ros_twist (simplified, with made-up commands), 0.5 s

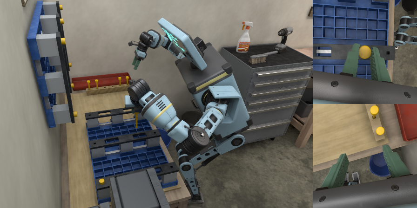R 455 -350 228, 37 3 -93, 9 -100 0, 61. L 492 254 274, 0 -50 -87, -100 0 0, 20. Base. Camera 576 1226 974, -15 -82 -56, -99 15 5

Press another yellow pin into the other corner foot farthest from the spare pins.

right_twist: {linear: {x: 0.000, y: 0.000, z: 0.000}, angular: {x: 0.00, y: 0.00, z: 0.00}}
right_gripper: {position: 0.061}
left_twist: {linear: {x: 0.000, y: 0.001, z: 0.000}, angular: {x: 0.00, y: 0.00, z: 0.00}}
left_gripper: {position: 0.000}
cmd_vel: {linear: {x: -0.036, y: 0.112}, angular: {z: 0.525}}
